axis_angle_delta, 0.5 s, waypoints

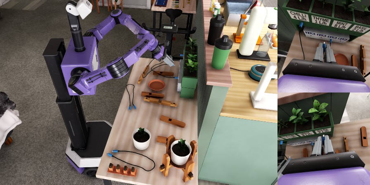R 622 -56 240, 71 -15 -69, -21 -98 0, 11. L 603 125 184, 72 -15 -68, -21 -98 0, 11. Base. Camera 385 -1240 1086, 2 73 -68, 100 -3 -1

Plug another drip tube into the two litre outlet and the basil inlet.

right position: 3.0 -0.3 -9.5; rotation: 0.04 -0.04 -1.00 0.5; gripper: 0.0
left position: 6.0 -0.1 -11.2; rotation: -0.12 -0.26 -0.96 0.6; gripper: 0.0
base: 0.0 0.0 0.0
